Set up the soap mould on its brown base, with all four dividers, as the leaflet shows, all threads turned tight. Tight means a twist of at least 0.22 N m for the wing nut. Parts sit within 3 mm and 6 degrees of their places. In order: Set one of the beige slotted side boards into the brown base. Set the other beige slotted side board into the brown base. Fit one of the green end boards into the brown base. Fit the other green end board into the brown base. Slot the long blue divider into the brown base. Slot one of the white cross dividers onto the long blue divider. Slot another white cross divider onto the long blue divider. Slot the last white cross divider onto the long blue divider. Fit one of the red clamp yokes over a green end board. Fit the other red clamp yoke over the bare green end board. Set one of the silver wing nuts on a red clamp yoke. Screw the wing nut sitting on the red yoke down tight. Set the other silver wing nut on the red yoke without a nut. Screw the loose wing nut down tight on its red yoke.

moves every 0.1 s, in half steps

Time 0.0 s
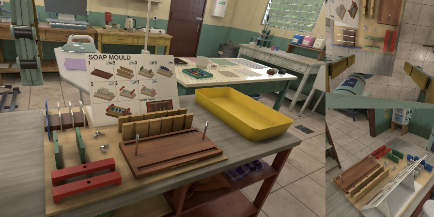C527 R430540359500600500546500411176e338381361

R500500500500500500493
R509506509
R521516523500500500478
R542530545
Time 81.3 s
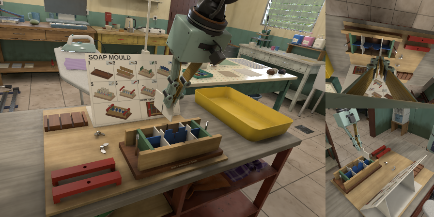C527 R514561389482594529412498453003e419439363

R573548505
R547574504
R523578503
R506558501
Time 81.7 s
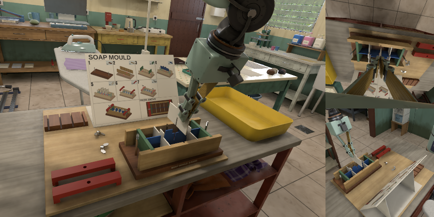C527 R525574390482594530412498453003e429454363

R500530502
hold
hold
hold
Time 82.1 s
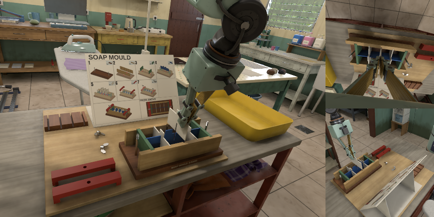C527 R525578390484594530411500454003e429454363

R500502500
R500506500
R500508500
R500510500
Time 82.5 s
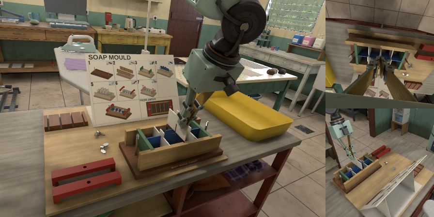C527 R525579390484594530411500453003e429455363

R500510500
R500512500
R500512500
R500510500
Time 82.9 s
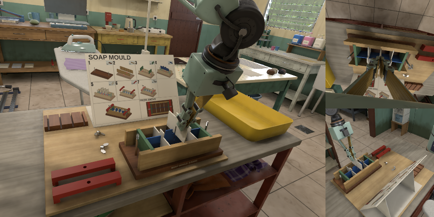C527 R525581390484594530411500453003e430456363

R500510500
R500510500
R500512500
R500512500
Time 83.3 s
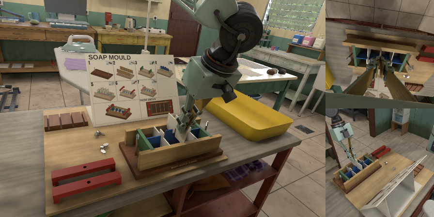C527 R525583390484594530411500453003e430457363

R500512500
R500510500
R500510500
R500510500
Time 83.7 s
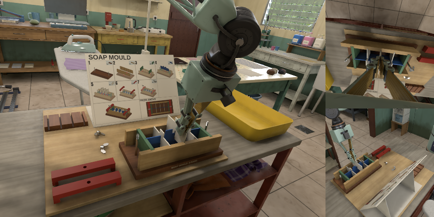C527 R525586390484594530411500453003e431458363

R500510500
R500510500
R500510500
R500510500
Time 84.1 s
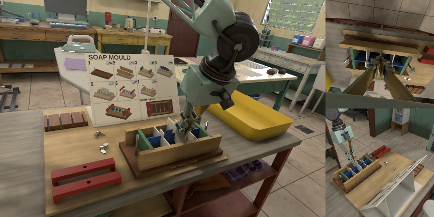C527 R525588390484594530411500453003e431459363

R500510500
R500510500
R500512500
R500512500
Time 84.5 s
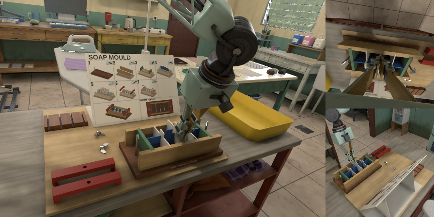C527 R525590390484594530411500453003e432460363

R500512500
R500510500
R500510500
R500510500
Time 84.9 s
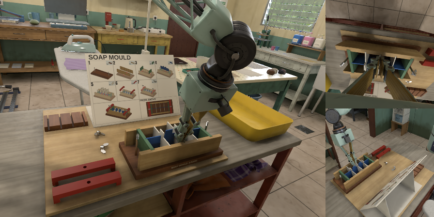C527 R525593390484594530411500453003e432461363

R500512500
R500512500
R500510500
hold
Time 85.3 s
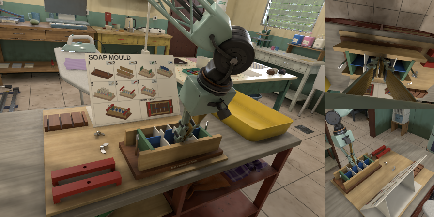C527 R525595390484594530411500453003e433462363

R500502500
hold
hold
R500502500498500500512
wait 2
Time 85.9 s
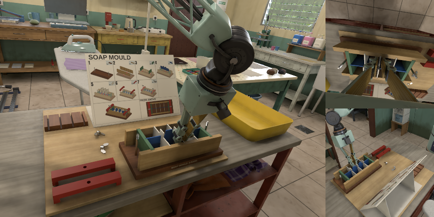C527 R525595390484594530411500453018e433462364

hold
R500486500
R500464500
R495442493500500500509
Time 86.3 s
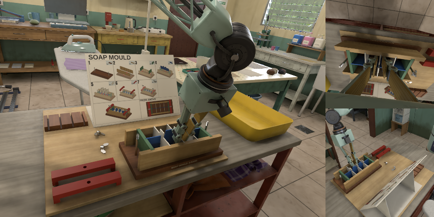C527 R525593390484594530411500453018e432460364

R487434479
R472442453498512498514
R454462423494532499500
R436486410492550497505
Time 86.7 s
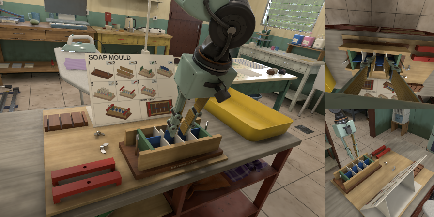C527 R519581380489595529407500464032e424446359

R424506413488562498500
R416518426484570500500
R413524439480572503500
R413528449480572505505
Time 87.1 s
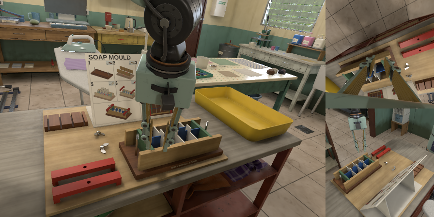C527 R502584364504597523401501514035e408427352

R416528457481568509500
R418530462481564511500
R419534468483562512500
R415534469485562512504
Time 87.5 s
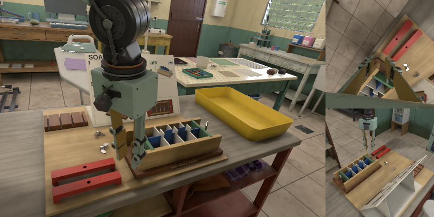C527 R486590356507599511417500555040e400418353

R413536467487558512500
R409540467490554513500
R424534474492540513500
R449524482493524509500
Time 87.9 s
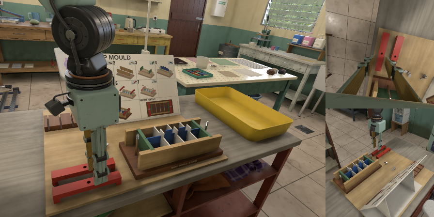C527 R465598348503600502449500586044e397416352

R473512491495510507500
hold
R500500500499500504500
hold
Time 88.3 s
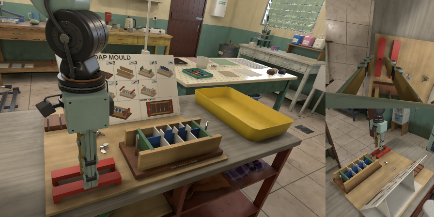C527 R461600347500600500453500588044e397416352

R502502500
R502512502
R500524502
R500530500
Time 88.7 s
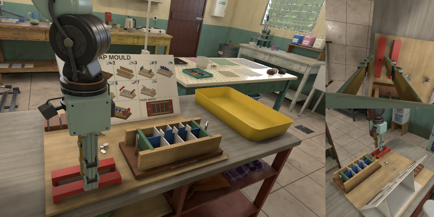C527 R462602347500600500453500588044e399418352

R500528500
R500518500
hold
hold
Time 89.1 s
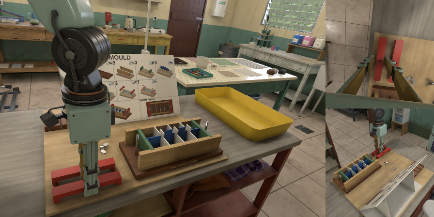C527 R461606347500600500453500588044e402420352

R500500500500500498475
hold
hold
hold
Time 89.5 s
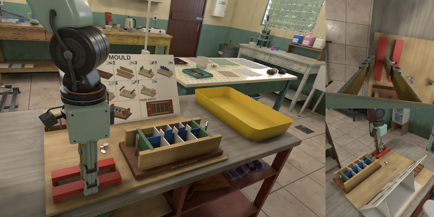C527 R461606347500600500453500588037e402420352

hold
hold
hold
hold
R500472500
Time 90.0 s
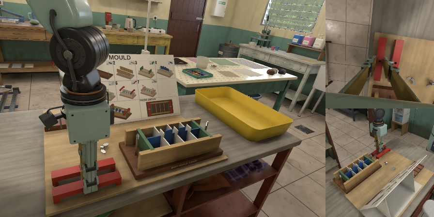C527 R461606347500600500453500588027e402420352

R500438500
R501402504
R509390511500498502500
R524400529499482504500
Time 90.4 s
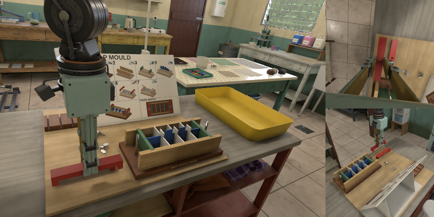C527 R462588348502600500453501588027e390410354

R538424547499464504500
R545454555500442502500
R541476549500428502500
R536490544502422500500
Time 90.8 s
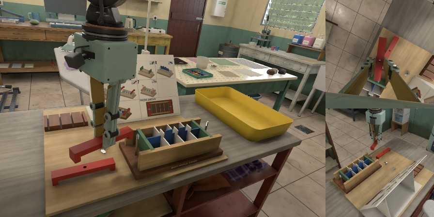C527 R470576358499600499422500563027e388408360

R533494540502422500500
R531494538502422498500
R533496540502422498500
R534498542502422500500
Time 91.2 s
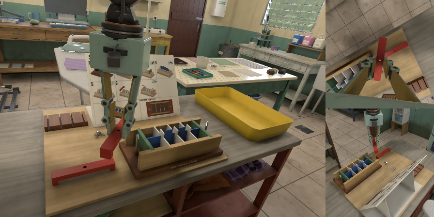C527 R477575367500600499400500509027e391410365

R536500546502422500500
R543510553502430500500
R545518555502442498500
R536532544502466498500
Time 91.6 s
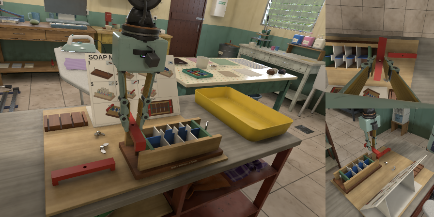C527 R486577378499600499409499458027e397416371

R522538527
R510528513
hold
hold
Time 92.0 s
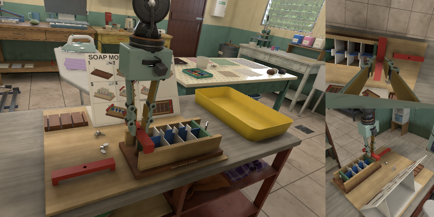C527 R489583382499600500412499453027e401420373

hold
R500502500
R500502500500500500500
R498502502
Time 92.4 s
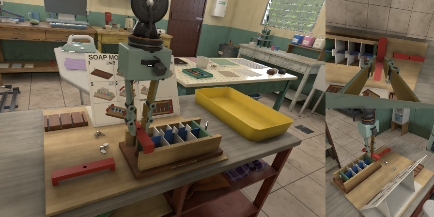C527 R489583381500600500412500453027e401420373

R498504502502500498500
R500506500
R500508500
R500510500
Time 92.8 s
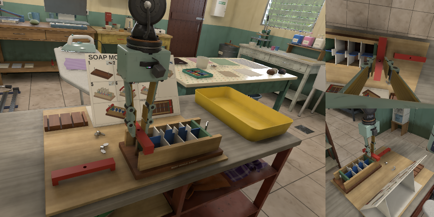C527 R489584382501600501411502453027e401420373

R500510500
R500510500
R500510500
R500510500
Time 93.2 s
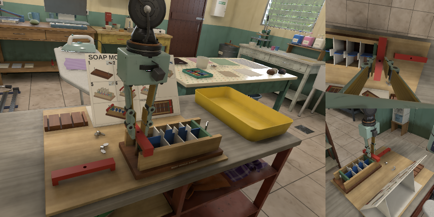C527 R489586382501600501412502453027e402421373

R500510500
R500508500
R500508500
R500510500
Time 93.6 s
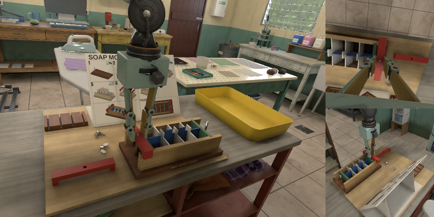C527 R489588382501600501412502453027e403422373

R500510500
R500508500
R500504500
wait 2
R500500500
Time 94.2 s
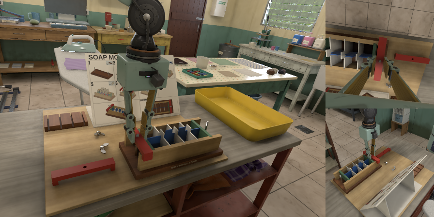C527 R489589382501600501412501453027e404422373

hold
hold
hold
R500500500500500500517
hold
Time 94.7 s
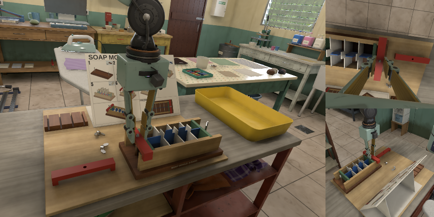C527 R489589382501600501412502453027e404422373

hold
hold
hold
hold
R500490500
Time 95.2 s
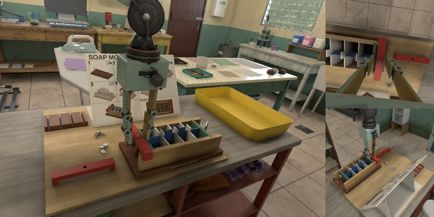C527 R489589382501600501412502453044e404422373

R500468500
R491448495
R476446485498496500500
R458466473498484502500
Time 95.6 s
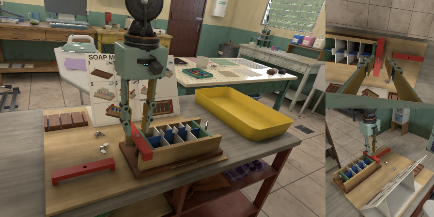C527 R487581380502600501412502452044e398417372

R445496465500458502500
R441522461500434502500
R445534465498424502500
R454536472498422502500
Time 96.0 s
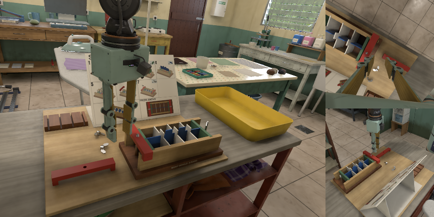C527 R475583373502600501440502420044e393412368

R456536473498422502500
R458534473498422502500
R458534475498422502500
R456536473498424502500
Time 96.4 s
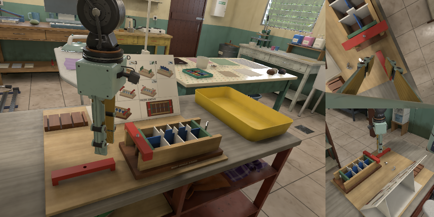C527 R466591367501600501495501400044e393412364

R452540470498424500500
R454538470498434500500
R461532477498452500500
R474522485498472502500
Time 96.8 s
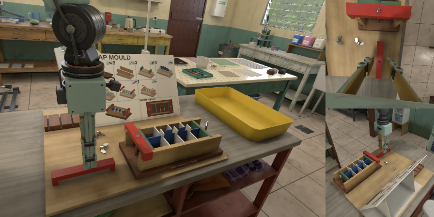C527 R457598362501600501539500408044e394413361

R487510492498488502500
hold
hold
hold
